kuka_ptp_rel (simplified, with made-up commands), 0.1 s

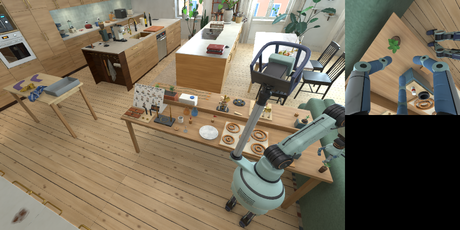R joints 25 31 102 5 40 -161, 441 -213 153, 0 0 -100, -67 75 0, 54, tips 0 -35 147, 30 17 147, -31 17 147. Torso joints 284. Base. Camera -851 -57 1236, 43 61 -66, 79 -61 -5

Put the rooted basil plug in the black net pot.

PTP_REL {A1 1.25, A2 0.98, A3 -1.56, A4 0.52, A5 0.52, A6 -1.28}
GRIP(54.3)
